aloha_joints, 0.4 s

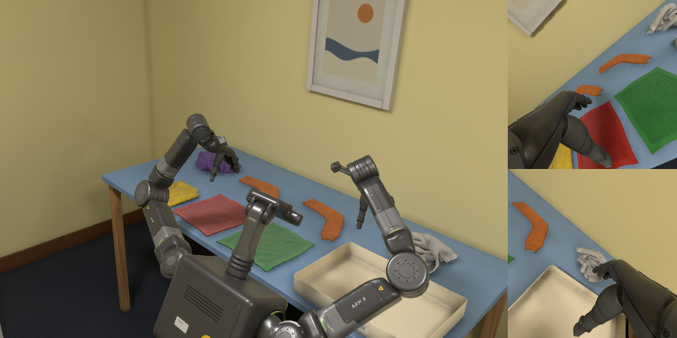R joints 155 32 -78 85 -90 102 -127, 585 -137 1011, 0 0 -100, 100 0 0, 96, tips 15 -12 123, 21 106 124, 4 106 125, -13 107 122, -28 104 102. L joints 159 68 -69 95 94 -115 29, 466 392 1016, 0 0 -100, -100 0 0, 96, tips 15 12 123, 21 -106 124, 4 -106 125, -13 -107 122, -28 -104 102. Torso joints 29. Base. Camera -591 -779 1721, 66 64 -40, 71 -71 3
[2.773, 1.181, -1.197, 1.660, 1.648, -2.015, 0.505, 1.00, 0.015, 0.012, 0.123, 0.021, -0.106, 0.124, 0.004, -0.106, 0.125, -0.013, -0.107, 0.122, -0.028, -0.104, 0.102, 2.710, 0.557, -1.367, 1.489, -1.573, 1.785, -2.209, 1.00, 0.015, -0.012, 0.123, 0.021, 0.106, 0.124, 0.004, 0.106, 0.125, -0.013, 0.107, 0.122, -0.028, 0.104, 0.102, 0.029, 0.000, 0.000, 0.000]

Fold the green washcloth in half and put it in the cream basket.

[2.776, 1.171, -1.197, 1.663, 1.649, -2.018, 0.515, 1.00, 0.015, 0.012, 0.123, 0.021, -0.106, 0.124, 0.004, -0.106, 0.125, -0.013, -0.107, 0.122, -0.028, -0.104, 0.102, 2.708, 0.569, -1.365, 1.494, -1.572, 1.784, -2.213, 1.00, 0.015, -0.012, 0.123, 0.021, 0.106, 0.124, 0.004, 0.106, 0.125, -0.013, 0.107, 0.122, -0.028, 0.104, 0.102, 0.029, 0.000, 0.072, 0.001]
